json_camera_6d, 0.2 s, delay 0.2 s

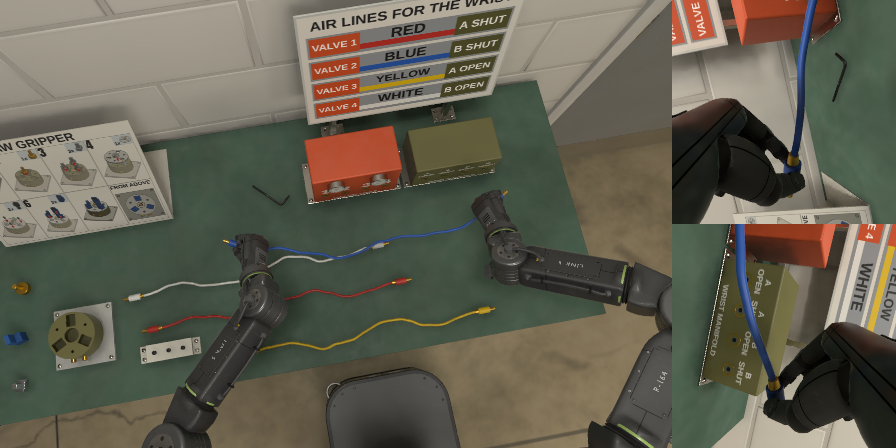R 353 -51 1131, 55 -38 74, -72 -66 19, 3, tips 12 28 104, 13 51 106, 5 38 52, -9 36 47, -18 35 42. L -211 48 1108, -71 -16 69, -43 87 -25, 3, tips 13 -30 104, 13 -52 106, 5 -38 52, -9 -36 47, -19 -35 43. Base. Camera 1263, 0 -23 -97
{"right": {"position": [0.353, -0.051, 1.131], "rotation": [-0.417, 0.643, 0.642, -0.724, -0.662, 0.194], "gripper": 0.003, "thumb": [0.012, 0.028, 0.104], "index": [0.013, 0.051, 0.106], "middle": [0.005, 0.038, 0.052], "ring": [-0.009, 0.036, 0.047], "little": [-0.018, 0.035, 0.042]}, "left": {"position": [-0.211, 0.048, 1.108], "rotation": [0.555, 0.473, 0.684, -0.435, 0.866, -0.247], "gripper": 0.003, "thumb": [0.013, -0.030, 0.104], "index": [0.013, -0.052, 0.106], "middle": [0.005, -0.038, 0.052], "ring": [-0.009, -0.036, 0.047], "little": [-0.019, -0.035, 0.043]}, "base": [0.000, 0.000, 0.000]}

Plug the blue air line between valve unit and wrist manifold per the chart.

{"right": {"position": [0.355, -0.048, 1.120], "rotation": [-0.380, 0.657, 0.651, -0.764, -0.620, 0.179], "gripper": 0.000, "thumb": [0.013, 0.041, 0.100], "index": [0.015, 0.037, 0.101], "middle": [0.005, 0.038, 0.052], "ring": [-0.009, 0.036, 0.047], "little": [-0.018, 0.034, 0.043]}, "left": {"position": [-0.195, 0.048, 1.098], "rotation": [0.522, 0.501, 0.690, -0.487, 0.839, -0.241], "gripper": 0.000, "thumb": [0.014, -0.044, 0.099], "index": [0.015, -0.037, 0.101], "middle": [0.005, -0.038, 0.052], "ring": [-0.009, -0.036, 0.046], "little": [-0.018, -0.035, 0.043]}, "base": [0.000, 0.000, 0.000]}
